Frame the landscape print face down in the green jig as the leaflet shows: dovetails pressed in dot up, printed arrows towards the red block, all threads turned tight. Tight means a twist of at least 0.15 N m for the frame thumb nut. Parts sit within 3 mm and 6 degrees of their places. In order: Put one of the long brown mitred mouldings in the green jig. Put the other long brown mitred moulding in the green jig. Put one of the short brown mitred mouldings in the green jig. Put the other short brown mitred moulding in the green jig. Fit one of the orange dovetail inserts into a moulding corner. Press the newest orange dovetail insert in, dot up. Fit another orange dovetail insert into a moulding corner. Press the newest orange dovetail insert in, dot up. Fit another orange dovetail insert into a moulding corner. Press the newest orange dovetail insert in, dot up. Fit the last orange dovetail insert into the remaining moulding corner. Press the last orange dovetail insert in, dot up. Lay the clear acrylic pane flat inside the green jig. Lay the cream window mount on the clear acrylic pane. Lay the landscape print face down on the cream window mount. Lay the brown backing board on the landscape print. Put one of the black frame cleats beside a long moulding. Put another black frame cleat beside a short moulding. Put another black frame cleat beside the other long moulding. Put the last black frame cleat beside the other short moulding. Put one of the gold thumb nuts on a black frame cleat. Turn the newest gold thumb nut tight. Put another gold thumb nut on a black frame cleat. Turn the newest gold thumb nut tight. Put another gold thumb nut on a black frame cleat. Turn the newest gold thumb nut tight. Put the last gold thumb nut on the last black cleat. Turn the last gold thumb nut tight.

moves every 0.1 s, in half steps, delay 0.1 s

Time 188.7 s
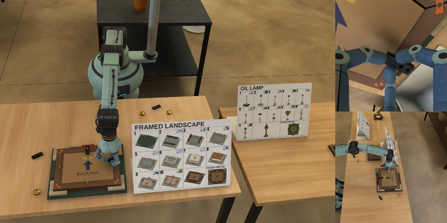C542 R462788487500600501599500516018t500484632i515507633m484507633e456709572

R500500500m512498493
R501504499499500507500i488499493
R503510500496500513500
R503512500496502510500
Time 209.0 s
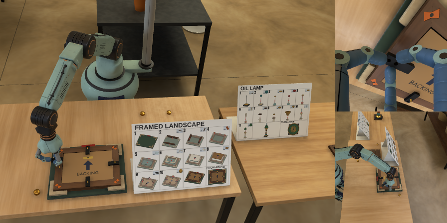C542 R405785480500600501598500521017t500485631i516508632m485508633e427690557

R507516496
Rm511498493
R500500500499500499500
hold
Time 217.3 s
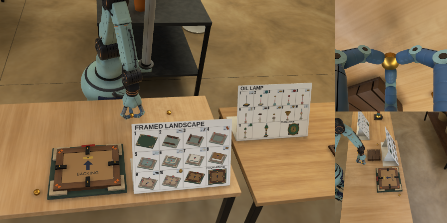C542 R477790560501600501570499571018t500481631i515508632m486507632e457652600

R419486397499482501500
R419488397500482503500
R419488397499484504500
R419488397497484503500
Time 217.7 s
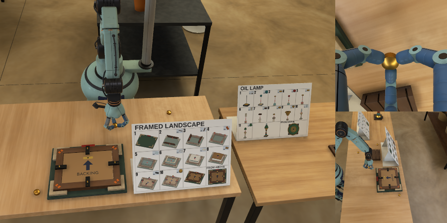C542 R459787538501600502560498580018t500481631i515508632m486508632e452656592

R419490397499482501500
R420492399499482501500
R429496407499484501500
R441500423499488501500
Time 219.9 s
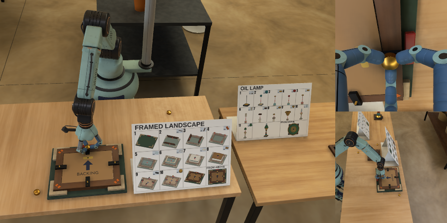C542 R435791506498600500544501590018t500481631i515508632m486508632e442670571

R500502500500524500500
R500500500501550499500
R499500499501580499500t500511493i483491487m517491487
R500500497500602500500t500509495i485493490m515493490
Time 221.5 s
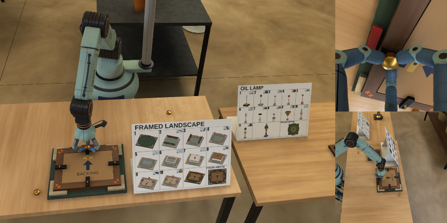C542 R434791505501600501495501400018t500481631i515508632m486508632e441671570

R499500501500614500500
R499500501500614500500
R499500501500614500500
R500500503500612500500
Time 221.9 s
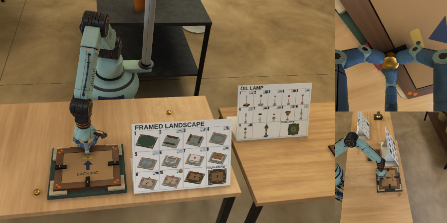C542 R434791505501600500420501440018t500481631i515508632m486508632e441671571

R500500503500614500500
R500500503500614500500
R501500501500614500500
R501500501500612500500
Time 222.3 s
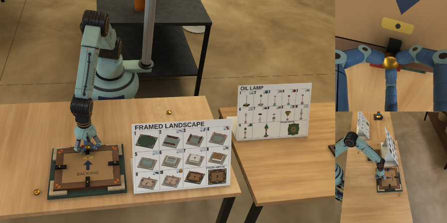C542 R434791506500600499402501522018t500481631i515508632m486508632e441670571

R501500501500612500500
R501500501500610500500t500509495i485493490m514493490
R503500500500590500500t500503498i495497497m505497497
R501500499500562500500t500499500i501500500m499500500
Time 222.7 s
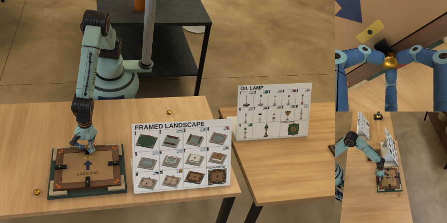C542 R434791506499600499452500588018t500481631i515508632m486508632e441670571

R500500500500510500500t500497500i503502500m497501500
R500500500501462501500t500496500i503502500m497502500
R500500500501422501500
R500500500501396501500t500499500i502501500m497502500
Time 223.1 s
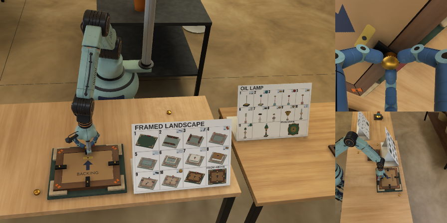C542 R434791506499600500463500593024t500478632i518509632m484509632e442670571

R500500500500386500500i501501500
R500500500501386499500t500501501i501502500m498501500
R500500500501386501500
R499500499501384501500m499501500
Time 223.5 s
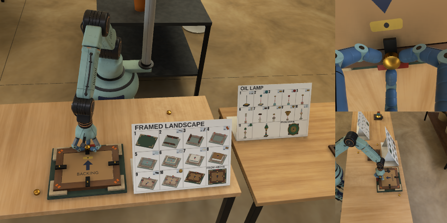C542 R434791506499600500407499536028t500477632i519510632m481511632e442670571

R500500500501384501500
R500500500503384500500
R500498500501384499500
R499500499500386500500
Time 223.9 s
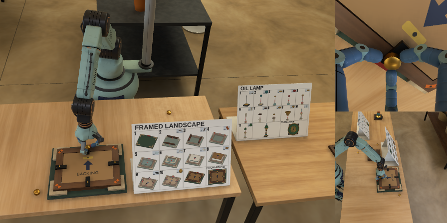C542 R434791506499600500413499451029t500478632i520511632m481512632e442670571

R500500500501386501500
R501500499501384501500
R501500499500384500500
R500500500501386499500
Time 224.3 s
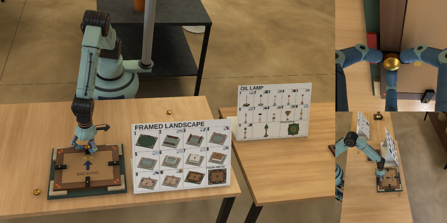C542 R434791506499600500482500402029t500478632i520512632m481512632e442670571

R499498501501386501500
R499500499501384501500
R500500500501384501500
R500500500500386500500
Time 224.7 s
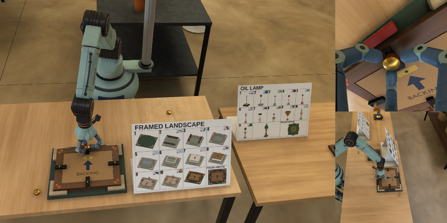C542 R434791506499600500564500423029t500478632i520512632m481512632e442670571

R500500500500386500500
R500500500501386501500
R500500500501384501500
R500500500501384499500
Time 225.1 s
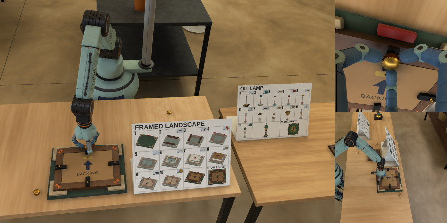C542 R434791506499600500600501499029t500478632i520512632m481512632e441670571

R500498500501384499500
R500498500500388500500t500505500i496497500m504497500
R500500500500408500500
R500500500500436500500i496498500
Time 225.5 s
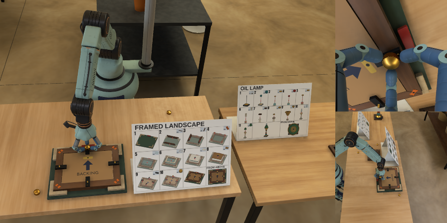C542 R434790506500600501565499576028t500479632i519511632m481511632e441670571

R499500499500466500500t500500499i498499499m501499499
Rt500505496i493496494m507496494
R500500500500498500500t500509493i487492490m513493490
Rt500510494i487492490m514493490
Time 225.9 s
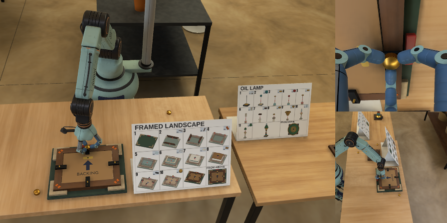C542 R434791506500600501539499592021t500482632i515509632m484509632e441671571

Rt500509495i489492492m513494492
Rt500508495m512494492
Ri489493492
Ri490493493m511494493
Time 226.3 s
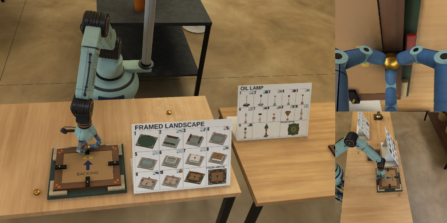C542 R434791506500600501539499592019t500483631i515509631m485508631e441671571

R500496500t500507496
Ri491494493m510495494
Rt500506496
Ri491494494m509495494
Ri492494494m509496494
R500498500500510500500m509496495
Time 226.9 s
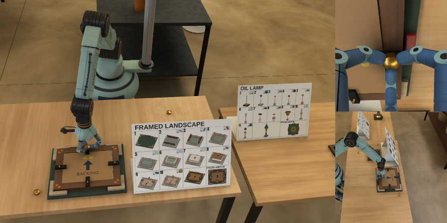C542 R434790506500600501539499592019t500483631i515509631m485508631e441670571

R500498500500526500500t500505497
R500498500500550500500t500504498i494496496m506497496
R500498500499582501500t500503498i495497497m504497497
R500498500499602501500
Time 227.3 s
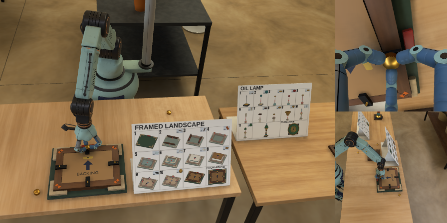C542 R434790506500600501564499577019t500482632i516508631m485509631e441670571

R499498501500608500500t500504497i493496495m506496496
R499498501501608499500t500506496i492496494m507495495
R500498500500608500500i491495494m508495495
R500498500500608500500
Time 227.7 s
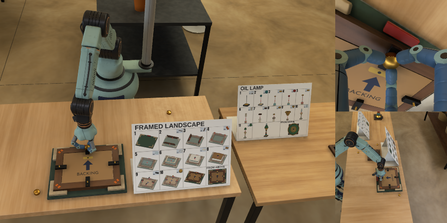C542 R434790506500600501600500506019t500482631i516508631m485509631e441670571

R500498500500608500500
R500498500500610500500i491496494m507495495
R500498500500608500500
R499498501500608500500
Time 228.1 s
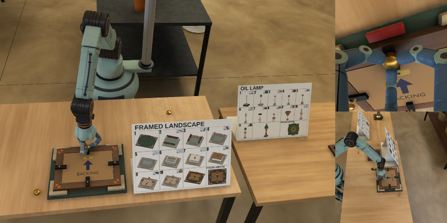C542 R434790505500600501572501431019t500482631i516508631m485509631e441670571

R500498500500608500500
R500498500500608500500
R501498501500610500500
R500498500500610500500
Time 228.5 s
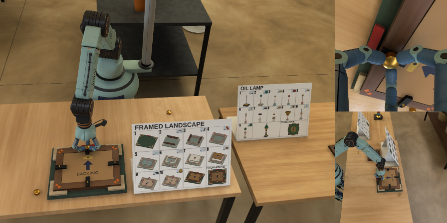C542 R434790506500600501499501400019t500482631i515508631m485509631e441670571

R500498500500608500500
R500498500500608500500
R500500500499608501500
R500500500499608501500
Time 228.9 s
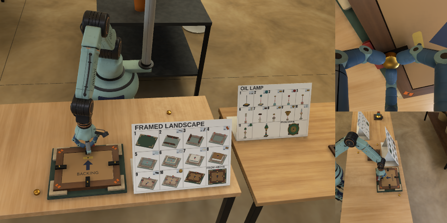C542 R434790506500600501426501433019t500482631i515508631m485509631e441670571

R500498500500608500500
R500498500500608500500
R500498500500610500500
R500498500499608499500
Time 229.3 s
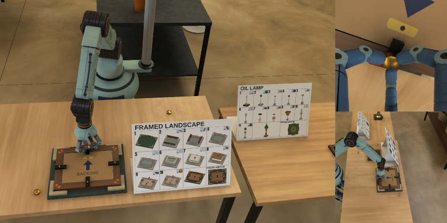C542 R434791506500600501400500509019t500482631i515508631m485509631e441670571

R500500500500608500500
R500500500500608500500
R500498500500608500500
R500498500500598500500t500503498i496497497m504497497
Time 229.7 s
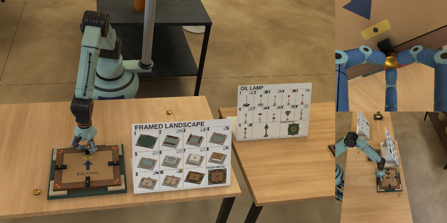C542 R434791506500600501439500579019t500482631i515508631m485509631e441670571

R500500500500576500500t500500501i500499500m501500500
Rt500498500i502501500m498501500
R500500500501486501500t500497500i502502500m497501500
R500500500501440501500
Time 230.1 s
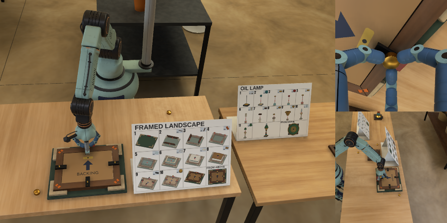C542 R434790506500600500476500597022t500481632i517509631m484510632e441670571

R500500500500406500500i501501500
R500500500500388500500t500499500m499501500
R499500501500384500500t500499501i501501501m499501501
R500500500500384500500t500499501i501501501m499501501
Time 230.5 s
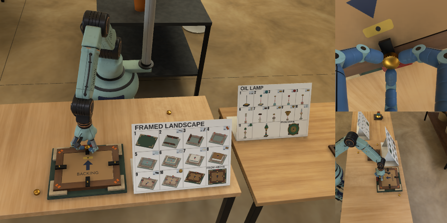C542 R434790506500600501418499557026t500479632i518510631m482510631e441670571

R500500500500384500500t500499501i501501501
R500500500500384500500
R500500500501384499500
R500500500501384499500m499500500
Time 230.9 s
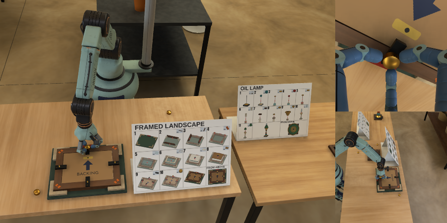C542 R434790506500600500404500473028t500478633i519511632m481511632e441670571

R500500500500384500500
R500500500500386500500
R500500500500386500500
R500500500500384500500
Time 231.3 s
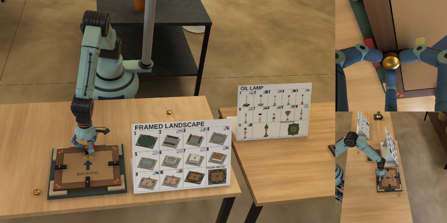C542 R434790506500600501458501409029t500477633i519511632m480511632e441670571

R500500500500382500500
R500500500500384500500
R500500500500384500500
R500500500500384500500
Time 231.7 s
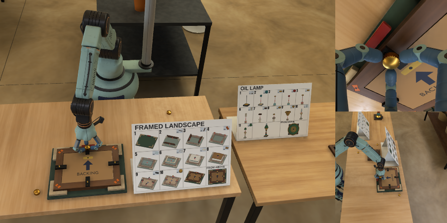C542 R434790506500600500544500410029t500477633i519511632m480511632e441670571

R500500500500384500500
R500500500500384500500
R500500500500384500500
R500500500500384500500
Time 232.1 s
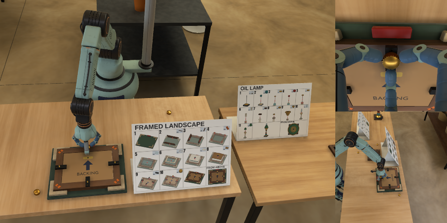C542 R434790506500600500597500477029t500477633i519511632m480511632e441670571

R500500500500384500500
R500500500499384501500
R500500500499384501500
R500500500500396500500t500505500i496498501m504498501
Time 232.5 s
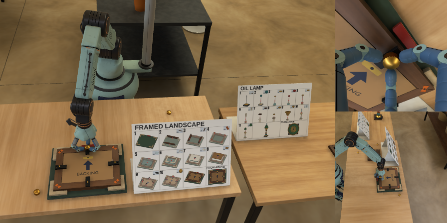C542 R434790506500600500580500560029t500477633i519511632m480511632e441670571

R500500500500420500500
R500500500500450500500i496498500m504498500
R500500500500480500500t500503497i495497496m505497496
R500500500500496500500t500507495i489493492m511494492
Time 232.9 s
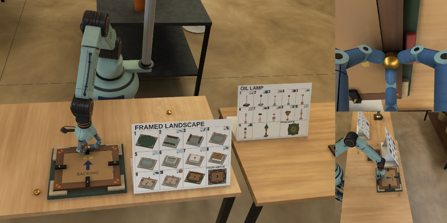C542 R434790506500600501540499592022t500481633i516510633m483509633e441670571

Rt500510494i487492490m513493490
Rt500508495i489493492m512494492
R500498500500510500500t500507496i490493493m510495494
R500498500500524500500t500506496i491494493m509495494
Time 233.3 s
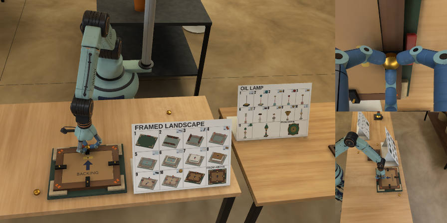C542 R434791506500600501540499592019t500483632i515509632m485509632e441670571

R500498500500550500500i492494494m508495495
R500498500500584500500t500505497i492495495m507495495
R500498500500602500500i493495495
R500498500500606500500i493496495m506496496
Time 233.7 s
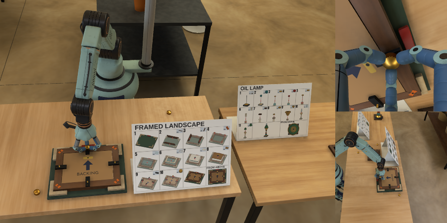C542 R434791506500600500578500563019t500483632i515508632m485509632e441670571

R500498500500608500500
R500498500500610500500t500504497
R500498500500610500500
R499498501500608500500i493496495
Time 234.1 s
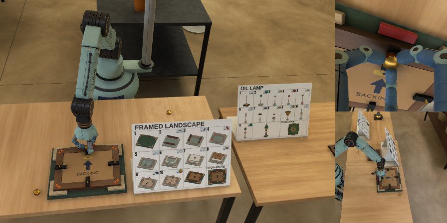C542 R434791506500600500599500486019t500482632i515509632m485509632e441670571

R499500501501608499500
R500500500501608499500t500505497
R500498500500610500500
R500498500500608500500i492496495m506495496
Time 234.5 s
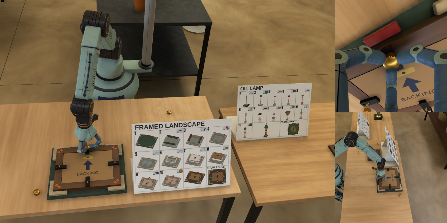C542 R434791506500600501557501418019t500482631i515508632m485509632e441671571

R500498500500608500500
R500498500500608500500
R500498500500608500500
R500498500500608500500
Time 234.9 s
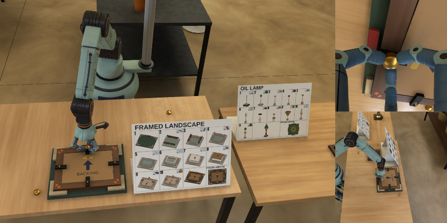C542 R434791506500600501479501402019t500482631i515509632m485508632e441671571

R500498500500610500500
R500500500500608500500
R500500500499608501500
R500498500499608501500
